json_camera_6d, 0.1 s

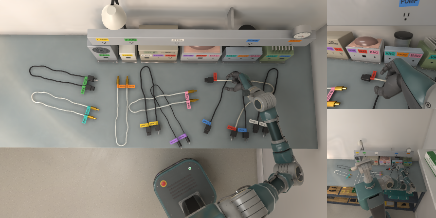R 316 -129 1234, -61 3 79, 13 -98 14, 24, tips 15 20 125, 15 74 126, 6 44 74, -10 40 66, -21 39 60. Base. Camera 2125, 0 -13 -99
{"arm": {"position": [0.316, -0.129, 1.234], "rotation": [-0.781, -0.188, -0.595, 0.130, -0.982, 0.139], "gripper": 0.024, "thumb": [0.015, 0.020, 0.125], "index": [0.015, 0.074, 0.126], "middle": [0.006, 0.044, 0.074], "ring": [-0.010, 0.040, 0.066], "little": [-0.021, 0.039, 0.060]}, "base": [0.000, 0.000, 0.000]}

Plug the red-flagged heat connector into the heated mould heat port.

{"arm": {"position": [0.306, -0.152, 1.254], "rotation": [-0.786, -0.129, -0.604, 0.060, -0.989, 0.133], "gripper": 0.024, "thumb": [0.015, 0.020, 0.125], "index": [0.015, 0.074, 0.126], "middle": [0.006, 0.043, 0.073], "ring": [-0.010, 0.040, 0.066], "little": [-0.021, 0.039, 0.059]}, "base": [0.000, 0.000, 0.000]}
